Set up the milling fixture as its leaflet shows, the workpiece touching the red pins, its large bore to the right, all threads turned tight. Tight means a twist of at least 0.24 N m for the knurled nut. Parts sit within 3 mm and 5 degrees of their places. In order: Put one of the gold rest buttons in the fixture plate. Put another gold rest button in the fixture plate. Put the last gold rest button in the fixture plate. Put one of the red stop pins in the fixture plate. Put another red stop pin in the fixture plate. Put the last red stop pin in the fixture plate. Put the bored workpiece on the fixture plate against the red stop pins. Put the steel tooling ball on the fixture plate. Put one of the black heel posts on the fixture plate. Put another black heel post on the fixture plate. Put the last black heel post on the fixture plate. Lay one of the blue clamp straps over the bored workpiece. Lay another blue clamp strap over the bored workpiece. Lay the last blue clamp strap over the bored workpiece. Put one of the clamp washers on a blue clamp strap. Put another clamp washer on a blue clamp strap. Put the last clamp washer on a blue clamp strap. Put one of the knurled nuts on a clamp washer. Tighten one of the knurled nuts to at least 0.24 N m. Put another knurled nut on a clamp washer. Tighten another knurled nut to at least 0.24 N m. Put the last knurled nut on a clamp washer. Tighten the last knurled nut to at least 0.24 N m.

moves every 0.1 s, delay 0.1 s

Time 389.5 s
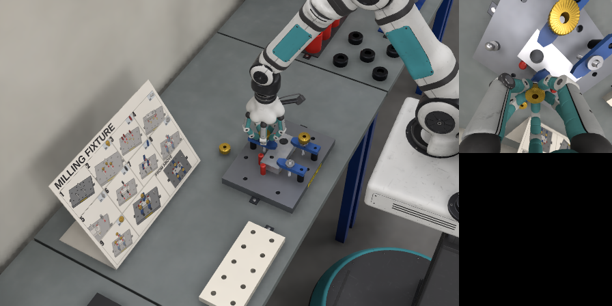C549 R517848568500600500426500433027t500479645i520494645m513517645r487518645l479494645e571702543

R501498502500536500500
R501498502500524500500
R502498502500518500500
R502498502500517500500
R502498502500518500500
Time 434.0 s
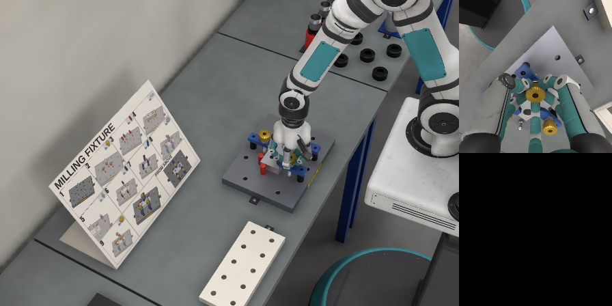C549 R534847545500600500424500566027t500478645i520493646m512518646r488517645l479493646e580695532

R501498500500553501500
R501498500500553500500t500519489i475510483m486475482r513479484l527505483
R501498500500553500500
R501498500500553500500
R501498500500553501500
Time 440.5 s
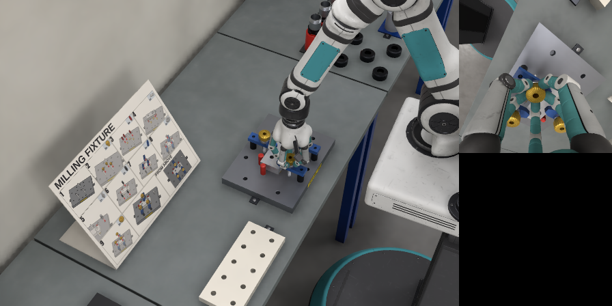C549 R534848545500600500443500582027t500479645i521493646m513518646r487517646l480493646e579695532

R501498500500552500500
R501498500500553500500
R501498500500553501500
R501498500500553501500
R501498500500553500500t500511494i484506491m491485491r509485491l517507490
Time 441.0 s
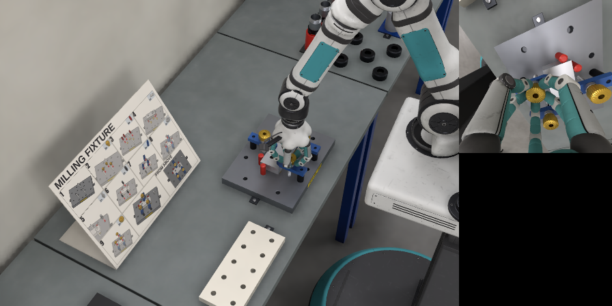C549 R534848545500600500537500593027t500479645i521494646m512518646r487517646l480493646e579695532

R501498500500553500500t500502499i497501499m498497499r502497499l503501499
R501498500500552500500t500499500i501500500m500501500r500501500l499500500
R501498500500552500500
R501499501500543500500t500499499i500500499m500500499r499500499l500500499
R502499501500505500500i500500499m500500499l500499499
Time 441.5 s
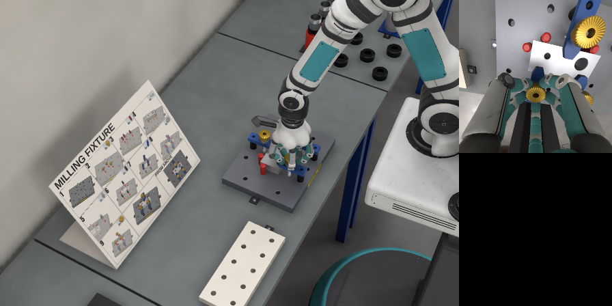C549 R534848545501600500598499521031t500477646i523493646m514520647r487520647l478492647e579695532

R502499500500466500500t500496499i503499499m502503499r497502499l497498499
R502499500500449500500t500491501i508497500m505507500r495506500l491497500
R501499500500446500500i507497500m506507500l490498500
R501499501500446500500t500495501i505498501m504504501l494499501
R501499501500446500500t500499501
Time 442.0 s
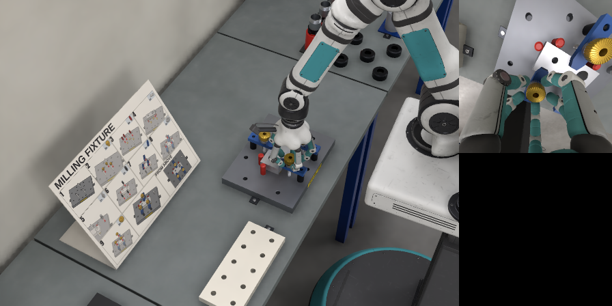C549 R534848545501600500577499564044t500469646i529491645m517525646r482524646l472490646e579695532

R502499501499447500500m500500501
R502499500499447500500l500501500
R501499500500448500500
R501499500500449501500
R501499501500449500500
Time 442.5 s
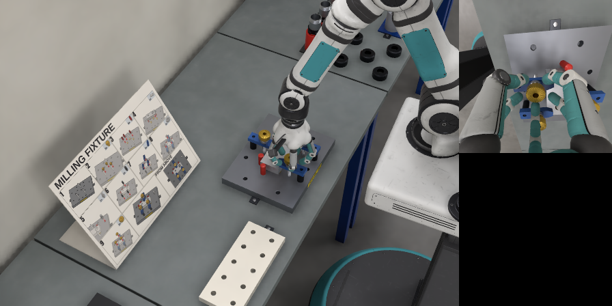C549 R534848545501600501488500599048t500468647i531490646m519526647r481526646l469490646e579695532

R502499501500449500500
R502499501500449500500
R501499501500449500500
R501500500500449500500
R501500500500449500500
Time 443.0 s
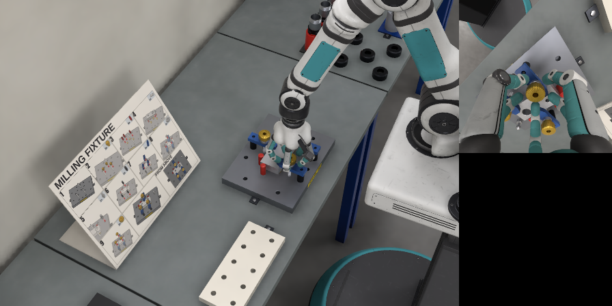C549 R534847545500600501412500547048t500468647i531490646m519526647r481526646l469490646e580695532

R502499500500449500500
R502499501500449500500
R502499501500449500500
R501499501500449500500
R501499500500449500500
